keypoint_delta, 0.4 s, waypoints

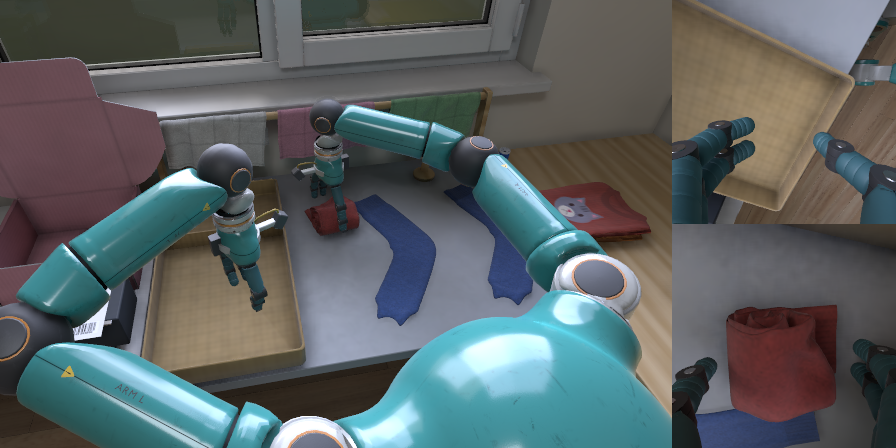R -16 680 843, 1 100 1, -41 0 91, 121, tips 0 -70 146, 12 69 147, -12 69 147. L -148 584 510, 0 100 -1, 53 -1 -85, 52, tips 0 35 145, 12 -34 146, -12 -34 147. Base. Camera 721, 0 65 76, 100 0 0

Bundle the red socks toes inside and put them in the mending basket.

R501527499494499502505499497t500500500i500500500m500500500 L500500500502500496498500504t500500500i500500500m500500500 B500500500
